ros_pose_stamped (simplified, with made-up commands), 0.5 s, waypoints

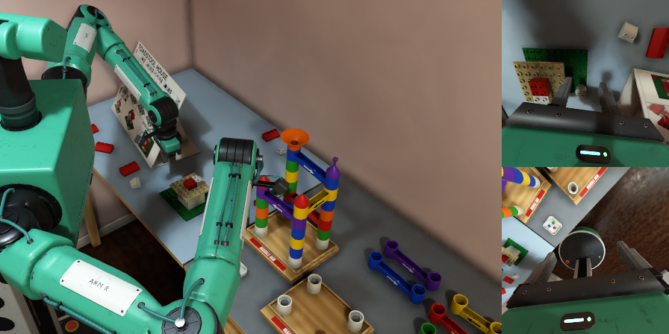R 484 -129 369, 0 0 -100, 0 -100 0, 110. L 299 407 110, 0 0 -100, -44 90 0, 48. Base. Camera 436 -921 1234, 7 75 -65, 100 -8 2
right_pose: {position: {x: 0.4835, y: -0.1294, z: 0.3689}, orientation: {x: 1.000, y: 0.000, z: -0.001, w: 0.001}}
right_gripper: {position: 0.1100}
left_pose: {position: {x: 0.2986, y: 0.4068, z: 0.1099}, orientation: {x: -0.223, y: 0.975, z: 0.000, w: 0.000}}
left_gripper: {position: 0.0483}
base: {forward: 0.0000, left: 0.0000, turn_left: 0.000}

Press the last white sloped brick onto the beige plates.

right_pose: {position: {x: 0.4845, y: -0.1294, z: 0.3682}, orientation: {x: 1.000, y: 0.000, z: -0.001, w: 0.000}}
left_pose: {position: {x: 0.1761, y: 0.4344, z: 0.0549}, orientation: {x: -0.136, y: 0.991, z: -0.003, w: 0.000}}
left_gripper: {position: 0.0488}
base: {forward: 0.0000, left: -0.0001, turn_left: 0.000}
